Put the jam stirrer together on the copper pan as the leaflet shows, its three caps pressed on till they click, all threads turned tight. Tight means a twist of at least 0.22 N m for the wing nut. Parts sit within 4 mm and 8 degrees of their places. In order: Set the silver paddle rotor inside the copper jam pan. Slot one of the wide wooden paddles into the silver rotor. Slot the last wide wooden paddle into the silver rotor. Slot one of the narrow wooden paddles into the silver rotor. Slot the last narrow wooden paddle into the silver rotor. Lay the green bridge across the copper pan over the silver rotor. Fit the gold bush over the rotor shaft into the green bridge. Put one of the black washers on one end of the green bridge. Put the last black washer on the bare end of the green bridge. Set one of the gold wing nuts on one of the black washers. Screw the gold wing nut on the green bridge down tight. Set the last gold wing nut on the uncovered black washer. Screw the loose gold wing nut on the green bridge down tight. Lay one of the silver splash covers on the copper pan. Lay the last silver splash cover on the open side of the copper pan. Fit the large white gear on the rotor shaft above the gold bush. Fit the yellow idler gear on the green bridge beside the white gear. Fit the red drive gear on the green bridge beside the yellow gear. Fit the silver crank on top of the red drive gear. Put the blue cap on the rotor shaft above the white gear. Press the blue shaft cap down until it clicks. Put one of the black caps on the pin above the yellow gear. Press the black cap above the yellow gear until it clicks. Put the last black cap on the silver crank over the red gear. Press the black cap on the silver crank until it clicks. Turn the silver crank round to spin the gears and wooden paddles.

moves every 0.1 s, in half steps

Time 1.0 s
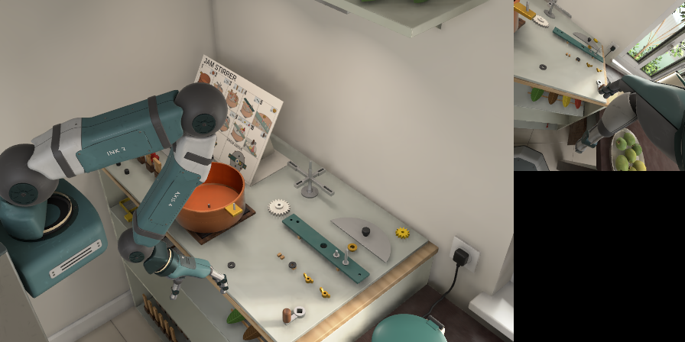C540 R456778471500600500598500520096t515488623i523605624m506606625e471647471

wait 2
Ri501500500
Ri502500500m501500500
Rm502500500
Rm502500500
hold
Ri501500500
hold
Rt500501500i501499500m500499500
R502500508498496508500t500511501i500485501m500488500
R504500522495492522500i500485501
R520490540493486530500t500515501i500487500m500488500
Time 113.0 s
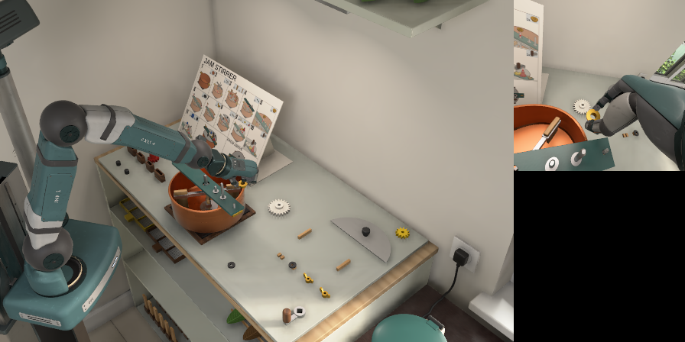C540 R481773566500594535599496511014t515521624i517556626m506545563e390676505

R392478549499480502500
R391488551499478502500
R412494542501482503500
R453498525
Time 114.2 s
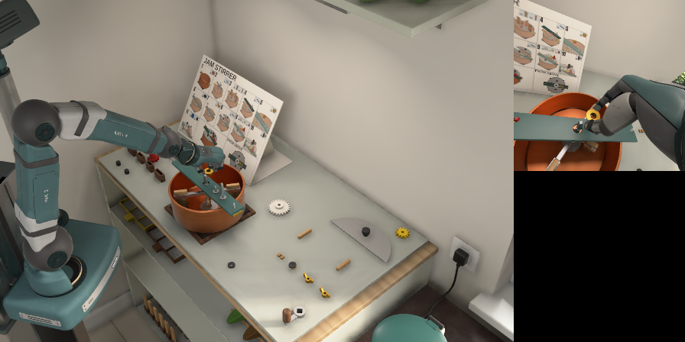C540 R459770576493594534597497526015t516521624i516557626m506545563e379673502

hold
R484506512502498501500
R473514522504496502500
R477518517504498502500
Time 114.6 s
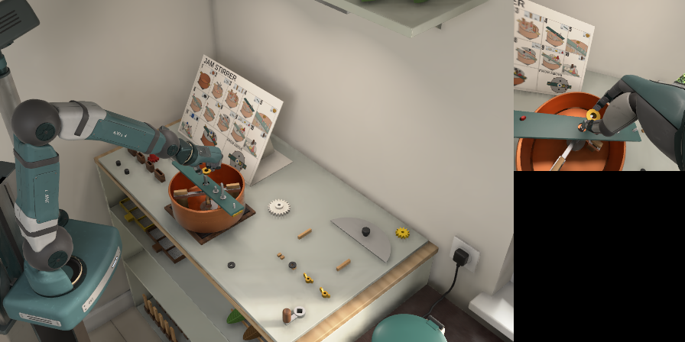C540 R457771578493593535596497527015t516521624i516557626m506545563e379673502

R489520508
R497526501
R499534502
R499540502
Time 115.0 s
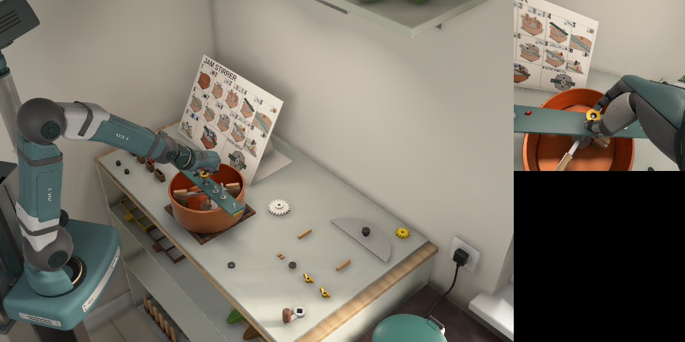C540 R455777579492593536596498527015t516521624i516557626m506545563e382674505

R497538501
R498524499
hold
hold
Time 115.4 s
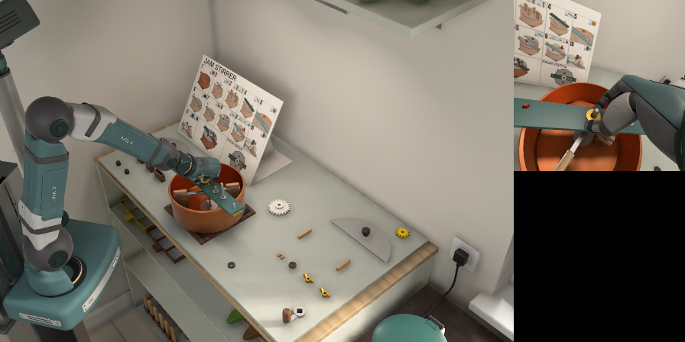C540 R455782580492593536596498527015t516521624i516557626m506545563e384675507

hold
Rt500504500i500496499
Rt501500500i500499500
Rt500498500i500502500
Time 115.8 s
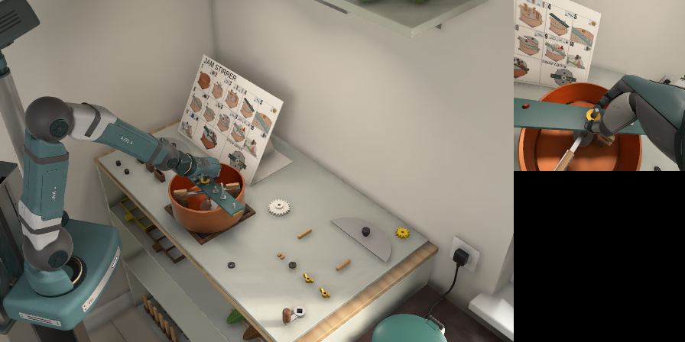C540 R455782580492593536596498527016t516520625i516558626m506545563e384675507

Rt500496500i500504500
Rt500490500i500516499m500500502
Rt499493500i499518499m500501504
Rt499499500i499512499m500499507
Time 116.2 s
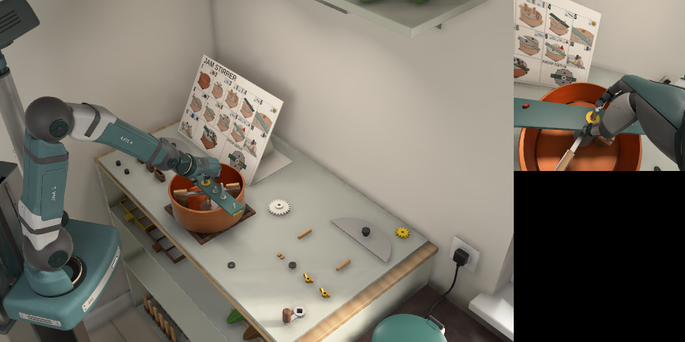C540 R455782580492593536596498527032t516513625i516573625m506545566e384675507

Rt499506500m500500506
Ri500499500m500500505
Rm500499505
Rt500502500
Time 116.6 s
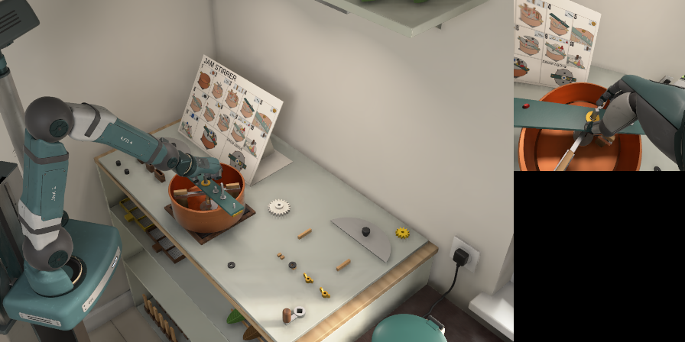C540 R455782580492593536596498527025t515519625i515574625m506544573e384675507

hold
hold
R500486500
R500476500
R500478500
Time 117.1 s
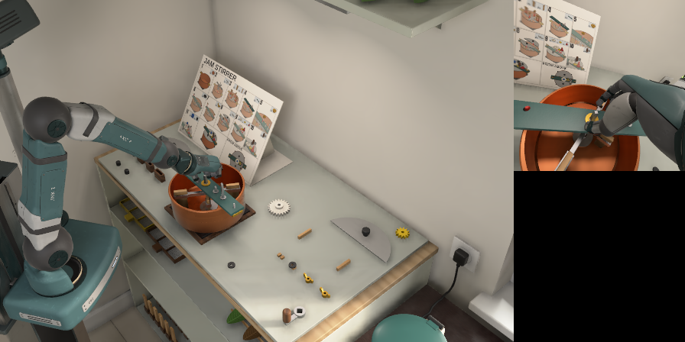C540 R455780580492593536596498527024t515519625i515574625m506543574e383674506

hold
hold
hold
R498500499
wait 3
R499500497
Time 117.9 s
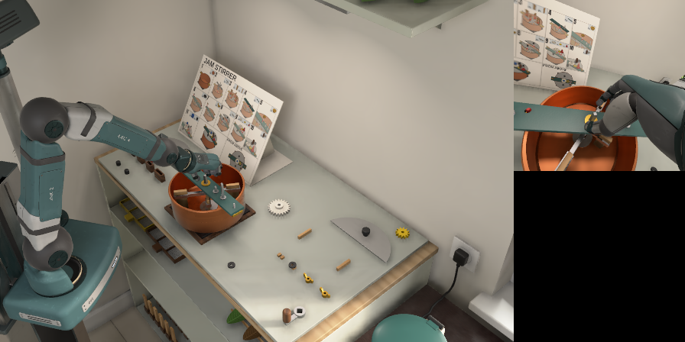C540 R455778580492593536596498527024t515519625i515574625m506543574e382674505

hold
hold
hold
Rt500499500i500502501m500500501
Rt500493501i501510502m499501512
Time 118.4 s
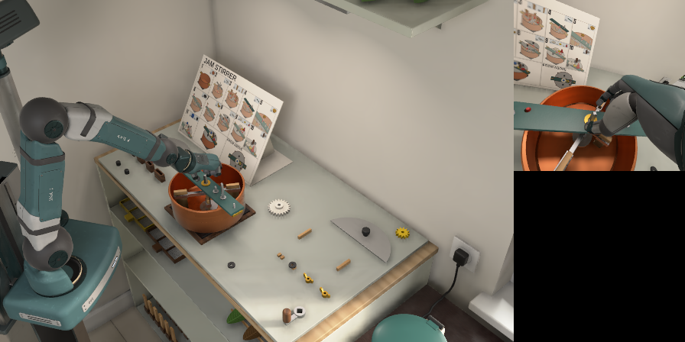C540 R455778579492593536596498527025t515519625i515575626m506543575e382674505

Rt500482501i504521501m498515535
Rt500473499i506523499m499537547
Rt500475498i506519498m500557539
R500500500i505513497m502546518
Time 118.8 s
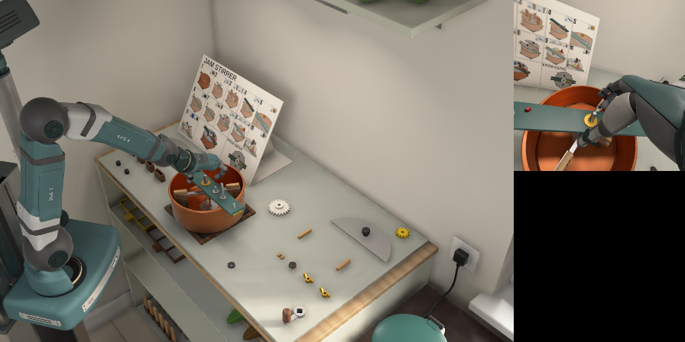C540 R455778579492593536596498527086t515491624i521601626m505585625e382674505

Rm502529502
Ri502504499m501514499
hold
hold
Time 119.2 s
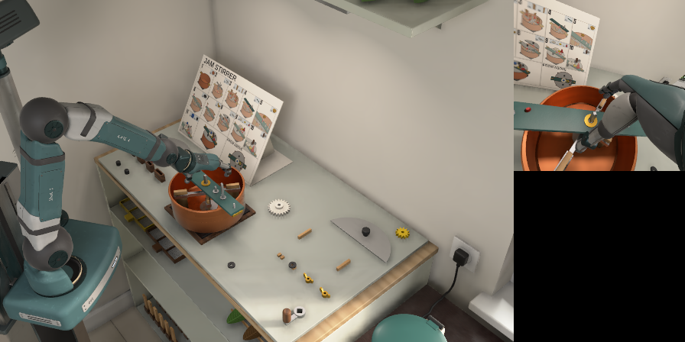C540 R455778579492593536596498527096t515488623i524607624m506606625e382674505

R529500470495502497500t500504501i500496501m500497500
R558500438489506494500t500517501i500488501m500488500
R573500421487508495500i500486501m500488500
R574500420485508494500t500514500i500487500m500488500
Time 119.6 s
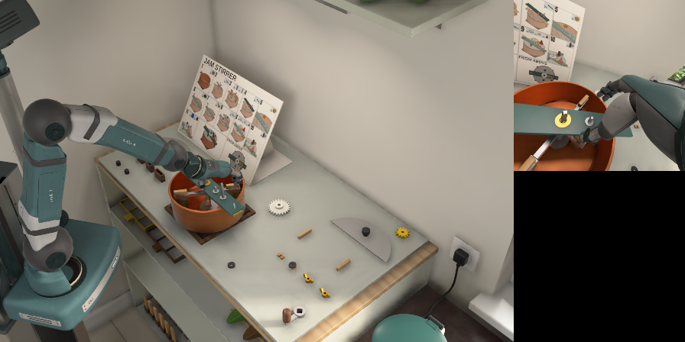C540 R464778570495595531597497524080t515501624i524595625m506597625e384674504

R574500420484506496500t500512500i500488500m500488500
R577502419484506496500t500514500i500488500m500488500
R578502417486506497500t500514500i500488500m500488500
R575506418486506497500t500505500i500488500m500488500
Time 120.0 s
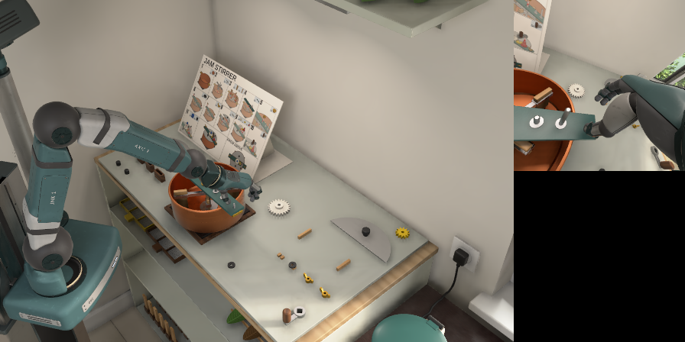C540 R481779552499598520598497520048t515517624i524579625m506582625e390675503

R572522420486506497500t500502500i500495500m500490500
R570538424488504498500t500502500i500495500m500495500
R568552427487502500500i500498500m500497500
R565556428487502500500t500501500
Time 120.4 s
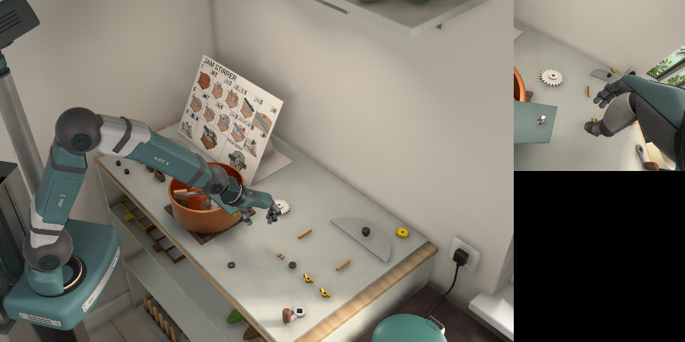C540 R495787537500599510598498518039t515519624i524573625m506574625e400679502

R563558429488502498500t501509499i500494499m500494499
R563558429489502499500t500503500i500498500m500498500
R563558429488500501500t500501500i500501500m500501500
R560554434488500501500t500497500
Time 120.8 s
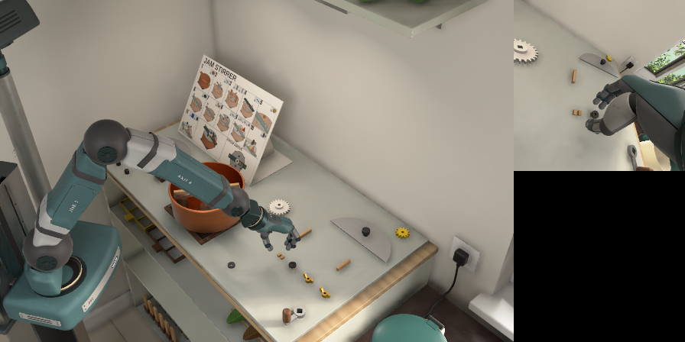C540 R508799523499600502599500517034t515523624i524572625m506572625e414687501

R539536457t500497500m500502500
R515514481
hold
hold
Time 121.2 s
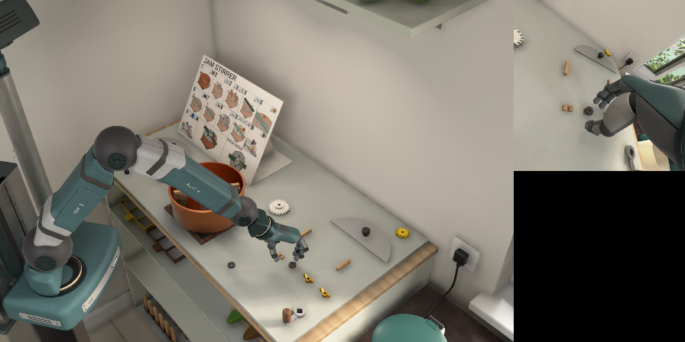C540 R511802519500600500599500517037t515521624i524573625m506573625e419690500

hold
hold
R500498500
R502498501
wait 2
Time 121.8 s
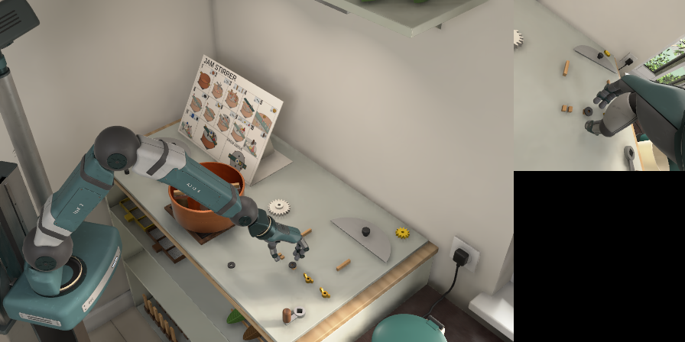C540 R511802520500600500599500517037t515521624i524573625m506573625e419690500

hold
R514520503
R527540505
R525550504
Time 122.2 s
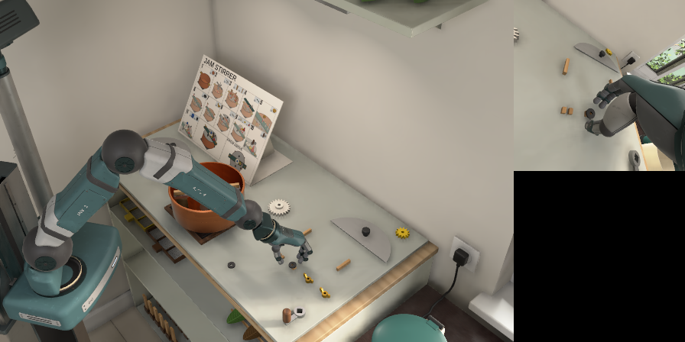C540 R515807520500600500599500517037t515521624i524573625m506573625e423693501

R511538501
R500520500
hold
R500502500
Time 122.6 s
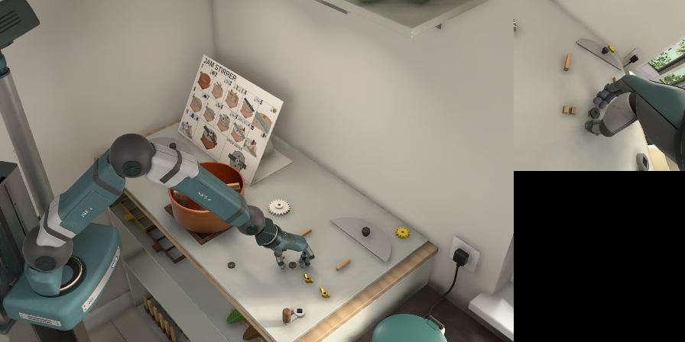C540 R515811520500600500599500517037t515521624i524573625m506573625e426696501

hold
Rt500505500i500495500m500495500
hold
Ri500495500
Rt500504500i500495500m500495500
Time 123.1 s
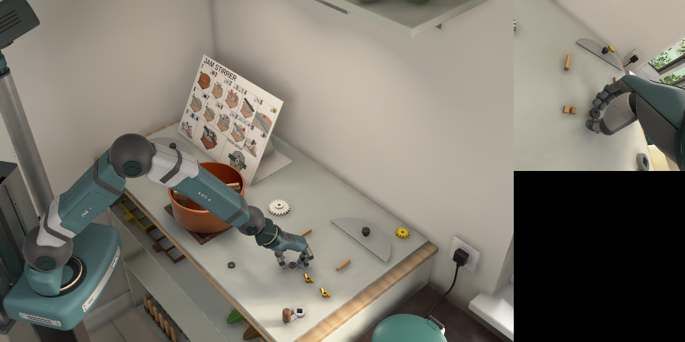C540 R515811520500600500599500517029t515524624i524569625m506569625e426696501

Ri500495500m500495500
Rt500503500i500495500
Rt500503500i500495500m500495500
Rt500503500i500495500m500495500
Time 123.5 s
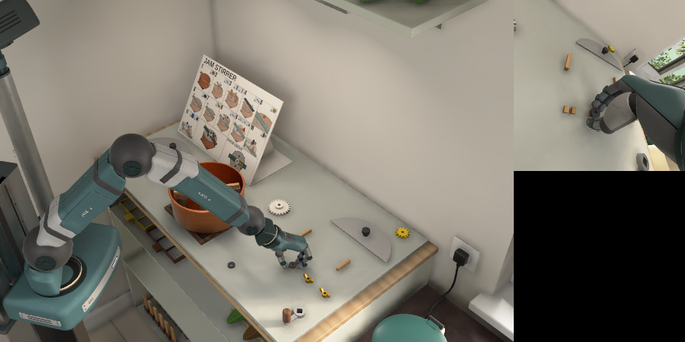C540 R515811520500600500599500517020t516528624i524563625m506564625e426696501

Rt500504500i500495500m500495500
Ri500495500m500501500
Rt499500500i500498500m500499499
Rt500508498i499496498m500494498
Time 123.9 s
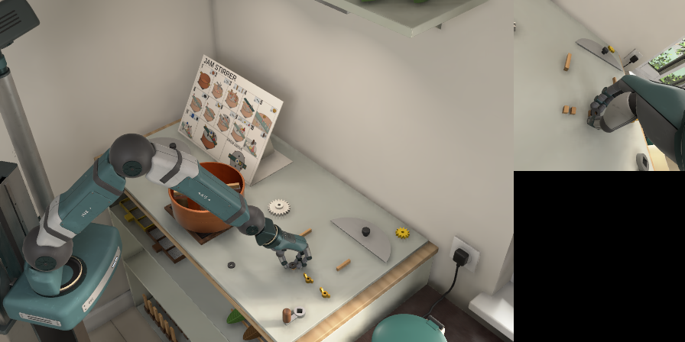C540 R515811520500600500599500517016t515530624i524559626m506563626e426696501

Rt501515495i498493497m499490496
Rt502516495
R495494502i499492497m499490496
R477466517500496500500
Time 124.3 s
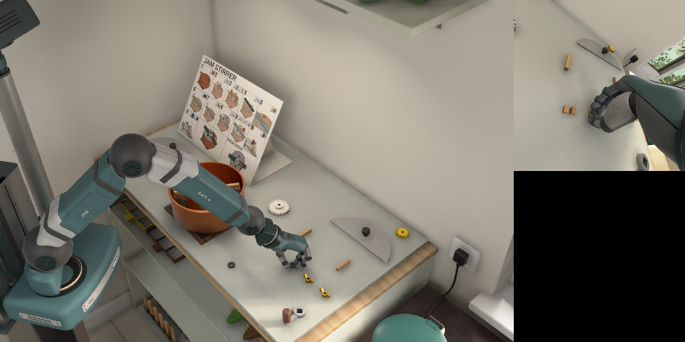C540 R515811520500600500599500517012t515532624i524558625m506561625e426696501

R455436533500492500500t502515495
R432424548500488500500t502515495i498491497m500488495
R424428555500486500500t502519493i497490496m500488494
R422436561499484502500t502520493m500487494
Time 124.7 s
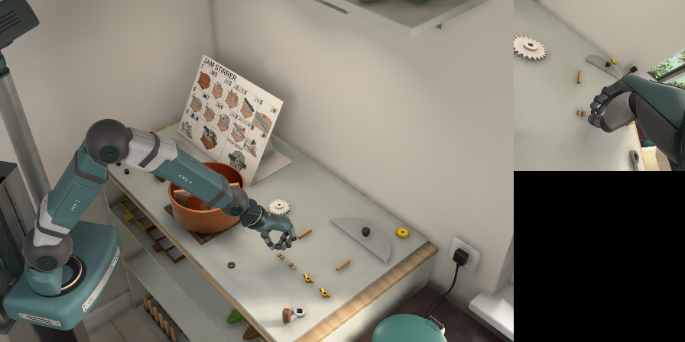C540 R503798529500600500597500524011t516533623i525558625m505561625e413686503

R422436563499484502500
R419436563500484500500m500488495
R419436563502482501500
R418436565499482502500
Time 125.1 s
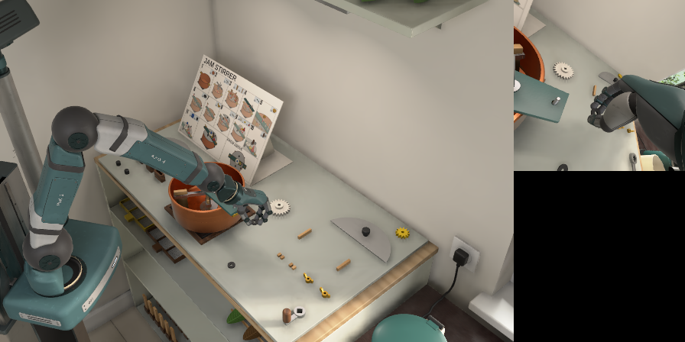C540 R487785541501600500593499535011t516532624i524557625m505560625e397678503

R424440562499482502500
R449460541
R479484518502496501500
hold
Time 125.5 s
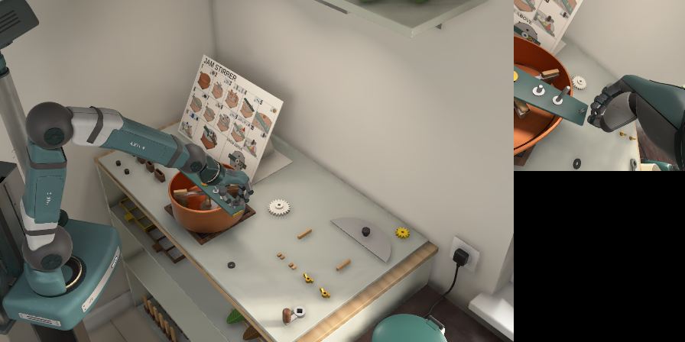C540 R477776548500600500590500543011t516532624i524557625m505560625e387674501

hold
hold
hold
R491508518498492499500t500521493
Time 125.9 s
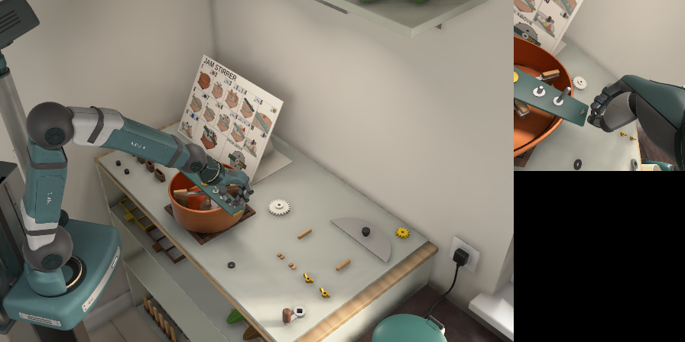C540 R477776549500600500590500543011t516532624i524557625m505560625e387674501

R483514532496488498500
R486518526499490497500
R494518511
R499518502
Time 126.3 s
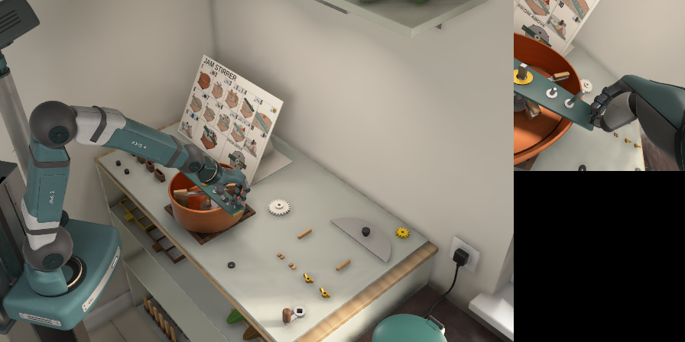C540 R475780553501600499587499549011t516532624i524557625m505560625e388675503

R500516500
hold
R500504500
hold
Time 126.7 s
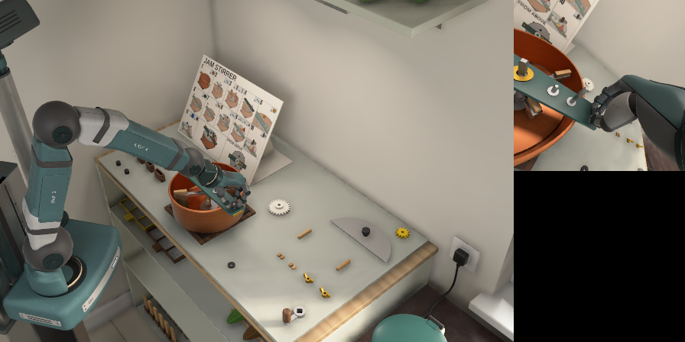C540 R475782553502600499587499548011t515532624i524557624m505560626e389675503

hold
Rt500511497i499495499m500494498
Rt500501500i500500501m500499500
Rt500498500i500502500m500502500
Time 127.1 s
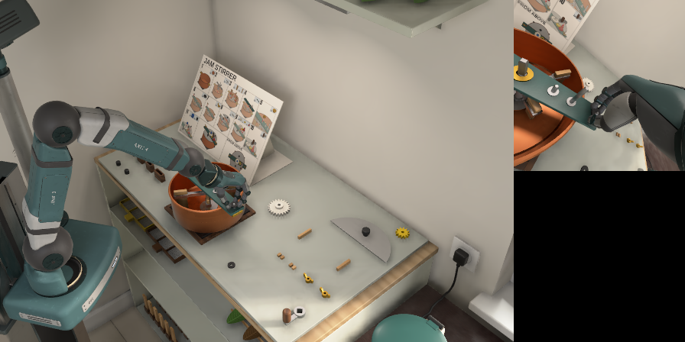C540 R475782553502600499587499548013t515531624i524558625m505561626e389675503

Rt500496500i500504500m500504500
Rt500491499i500511499m500510499
Rt500490500i500514500m501511499
Rt500494500i500509500m501507499
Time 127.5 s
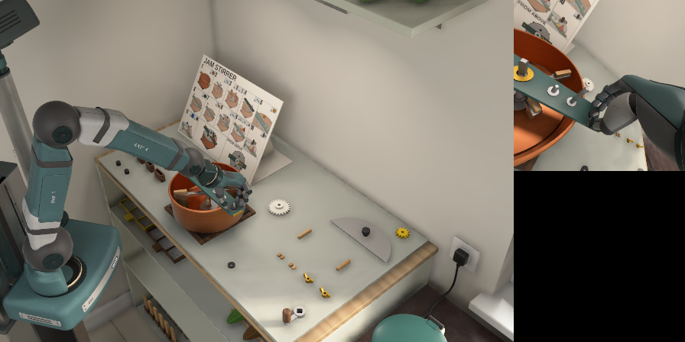C540 R475782553502600499587499548029t515524624i524567625m505569625e389675503

Rt500499501m501502500
R500492500t500501500
R500480500m500499500
R498476499
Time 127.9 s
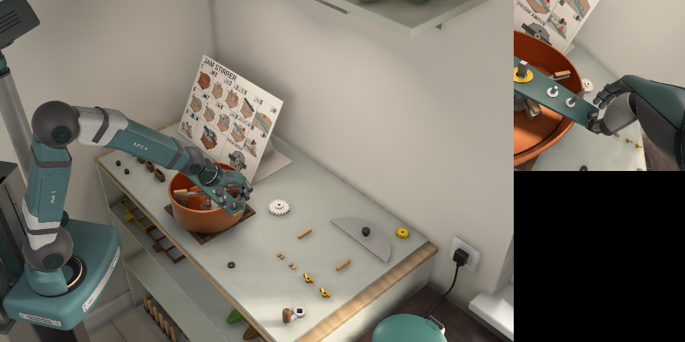C540 R475780553502600499587499548034t515522624i524571625m506572625e389675503

hold
hold
R502500501
hold
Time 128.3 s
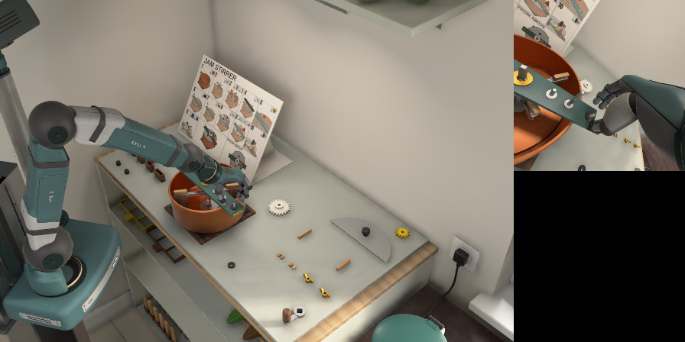C540 R475778553502600499587499548034t515522624i524571625m506571625e387675502

Rt500499500i500502501m500499500
Rt500492501i498510502m499492496
Rt500480502i496523502m499476477
Rt500471499i494528499m499475462
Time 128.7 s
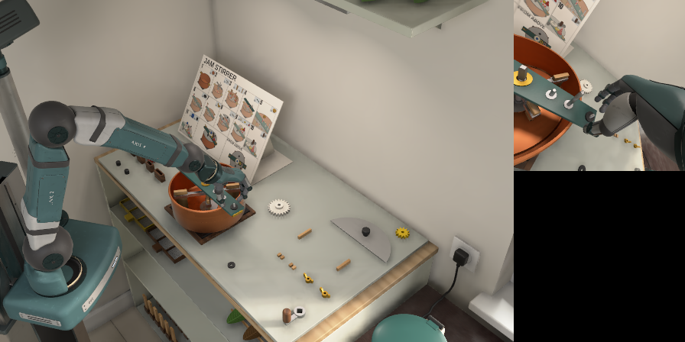C540 R475778553502600499587499549045t515510626i522587628m504555612e388675502

Rt500473498i494525497m502483460
Ri495514496m501494474
Ri497506498m500498485
hold
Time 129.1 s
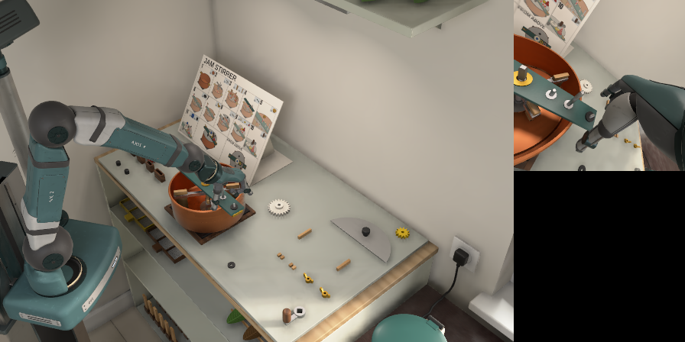C540 R475778553502600499587499548070t515488623i516603625m506543577e388675502

hold
hold
R496522464499508502500t500508501i499495501
R494544431499514502500t501516501i500489502
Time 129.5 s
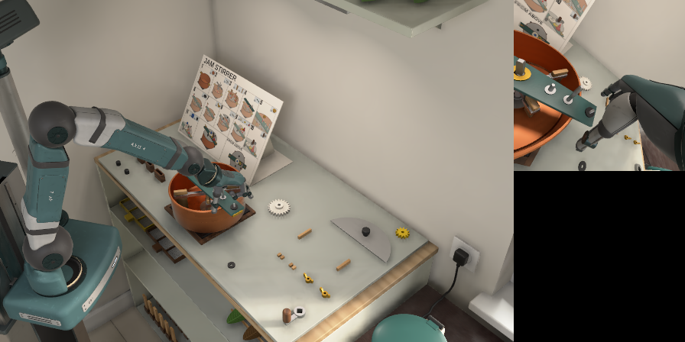C540 R474781549501600499589500546065t515492624i515602625m506543575e388675502

R492562417500518500500t501515499i500488501
R493568419500518500500t500512494i500487495
R494574422500518500500t500511487i500489491
R496574423500518500500t500511484i500487482
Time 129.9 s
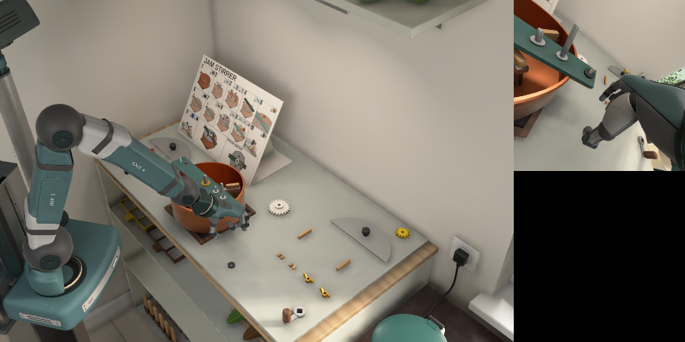C540 R473795533501600500594499534038t516510616i515585619m506543575e392676501

R496576423499518502500t501511487i501489486
R495570429499518502500i501490491
R496544452500512500500t500503498i501497498
R498516478t500504500i500498500
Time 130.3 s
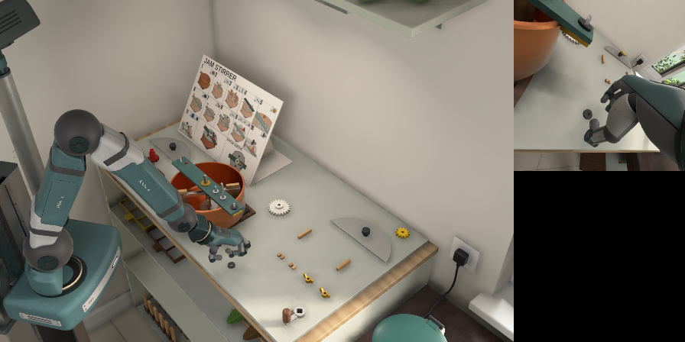C540 R472807522500600500597500525025t516519607i516574608m506543575e400679500

R501500494t500506499i501495499m500500498
Rt500504500i500497500m500501499
Rt500505499i501493498m500500498
Rt501500500i500500501m500500501
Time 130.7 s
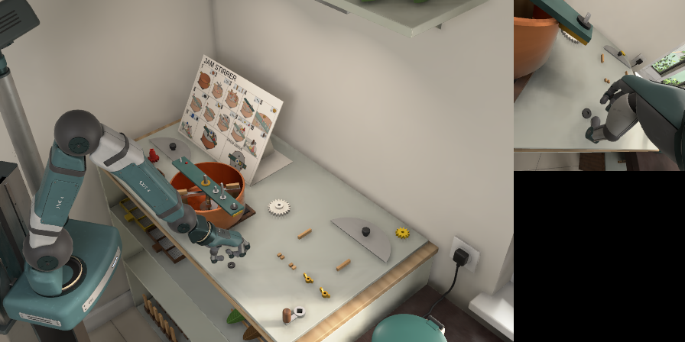C540 R472807522500600500597500525017t516524606i517569607m506543573e401679500

R501512503t501502499i501495499m501500500
R502534508500498500500t500498500i499502501m500500501
R502548508i500502500
R502542505
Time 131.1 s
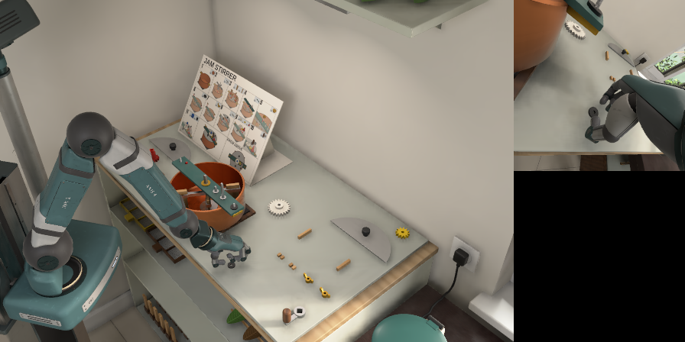C540 R472814523500600500597500526018t517523606i517570607m506543574e406682501

R499526502
R500512500
hold
R500500500
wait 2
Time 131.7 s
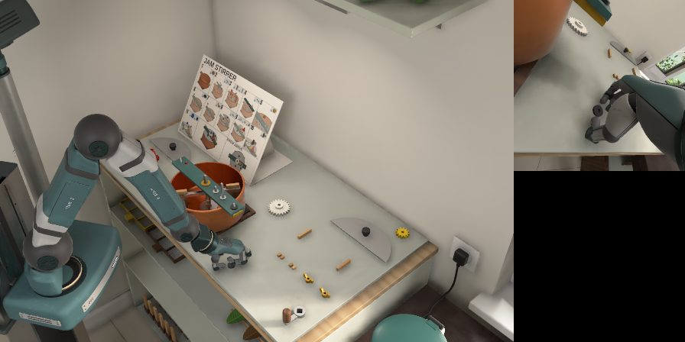C540 R472816523500600500597500526019t516523606i517571607m506543574e409684502

Rt501504500i500495500
hold
Rt501504500
Rt500503500i500495500
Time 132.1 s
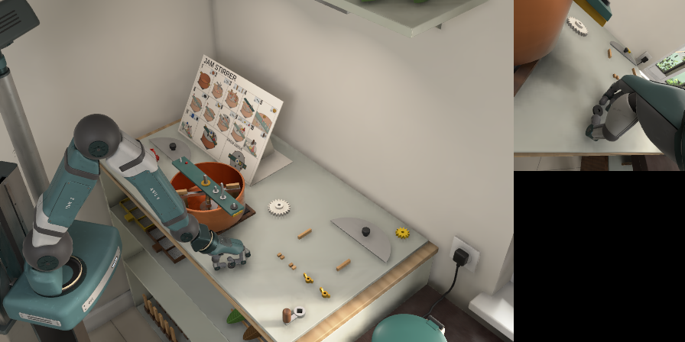C540 R472816523500600500597500526014t517526606i517567607m506543574e409684502

hold
Rt500502500i500495500
Rt501502500i501495500
Rt501503500i501495500
